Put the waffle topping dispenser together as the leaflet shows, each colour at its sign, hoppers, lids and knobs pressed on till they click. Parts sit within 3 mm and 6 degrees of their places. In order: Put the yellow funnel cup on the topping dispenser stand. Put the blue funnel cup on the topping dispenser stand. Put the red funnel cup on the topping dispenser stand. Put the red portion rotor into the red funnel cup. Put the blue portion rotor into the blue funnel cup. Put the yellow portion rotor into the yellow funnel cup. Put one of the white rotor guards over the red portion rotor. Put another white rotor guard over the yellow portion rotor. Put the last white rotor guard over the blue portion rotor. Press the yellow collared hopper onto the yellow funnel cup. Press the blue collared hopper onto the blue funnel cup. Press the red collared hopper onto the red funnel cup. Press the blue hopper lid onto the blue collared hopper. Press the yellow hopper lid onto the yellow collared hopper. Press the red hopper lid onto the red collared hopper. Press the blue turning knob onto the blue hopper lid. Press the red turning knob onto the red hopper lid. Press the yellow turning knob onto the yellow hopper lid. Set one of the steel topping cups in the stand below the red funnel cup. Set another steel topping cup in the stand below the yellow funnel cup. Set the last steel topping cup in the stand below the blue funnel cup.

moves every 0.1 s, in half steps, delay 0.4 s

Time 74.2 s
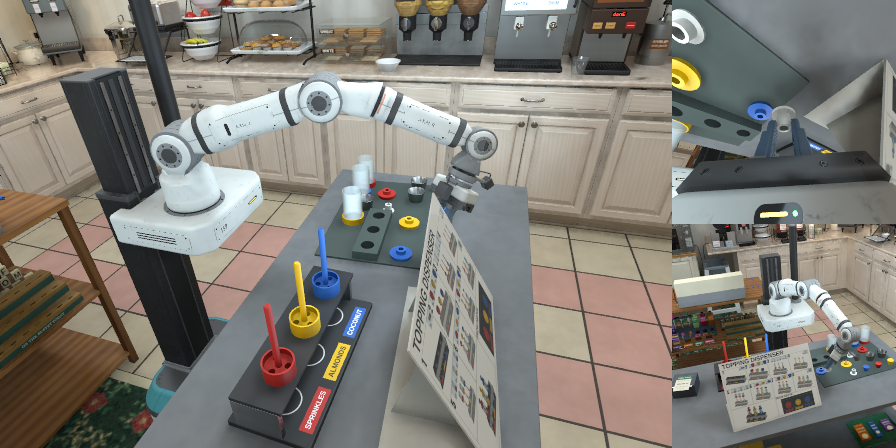C532 R552643467458588479544500410020e489567492

R472406471
R457418457500502500500
R444436443
R435456431500504500500
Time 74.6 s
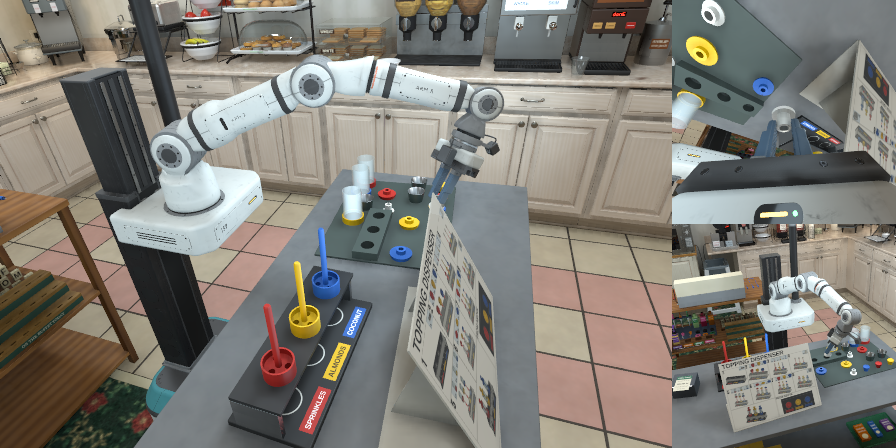C532 R552620466458588479544500410020e485558492

R429474425
R428484423499504502500
R428486423
R430488424500502500500
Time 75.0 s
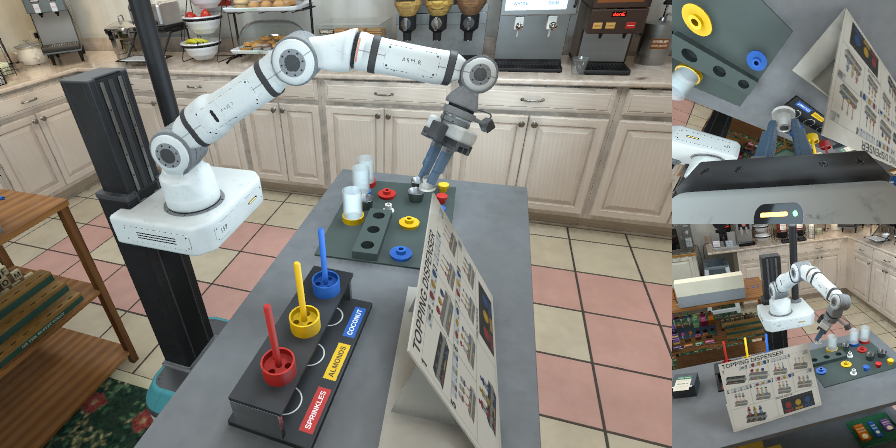C532 R542604456458589480543500410020e478545489

R427488425500504500500
R425488424
R428488423500502500500
R428488423500504500500
